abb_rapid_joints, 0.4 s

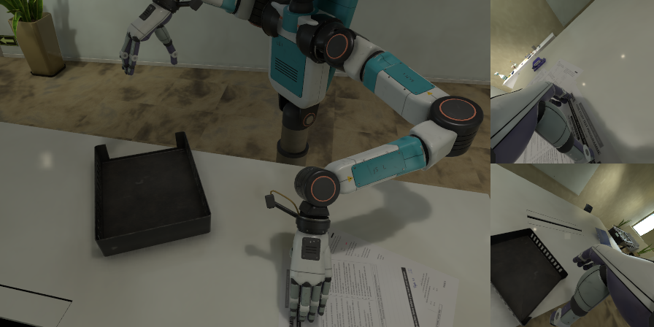R joints 112 23 -81 102 -104 95 -103, 503 12 299, 0 0 -100, 100 0 0, 93, tips 15 -10 122, 21 103 119, 4 105 123, -13 105 119, -28 101 98. L joints 30 87 -39 103 49 -68 75, 453 554 22, -1 -1 -100, -64 -77 1, 93, tips 15 10 122, 21 -103 119, 4 -105 123, -13 -106 119, -28 -102 98. Torso joints 497. Camera 770 831 703, -42 -63 -65, -84 54 1
T_ROB_R: MoveAbsJ [112.2,23.5,-81.3,102.3,-104.0,95.1,-102.9], vmax, fine, tool0;
T_ROB_R: g_MoveTo 93.1;
T_ROB_R: Set_thumb [14.8,-9.7,122.0];
T_ROB_R: Set_index [21.3,103.4,119.1];
T_ROB_R: Set_middle [3.9,105.1,122.9];
T_ROB_R: Set_ring [-12.6,105.4,119.5];
T_ROB_R: Set_little [-28.4,101.5,98.4];
T_ROB_L: MoveAbsJ [29.8,86.6,-39.0,102.9,49.1,-68.0,75.4], vmax, fine, tool0;
T_ROB_L: g_MoveTo 93.1;
T_ROB_L: Set_thumb [15.0,9.7,122.0];
T_ROB_L: Set_index [21.3,-103.4,119.1];
T_ROB_L: Set_middle [4.0,-104.9,122.9];
T_ROB_L: Set_ring [-12.6,-105.6,119.4];
T_ROB_L: Set_little [-28.4,-101.5,98.4];
Set_torso [496.9];

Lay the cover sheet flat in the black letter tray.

T_ROB_L: MoveAbsJ [29.3,86.2,-39.4,102.7,48.5,-67.4,76.0], vmax, fine, tool0;
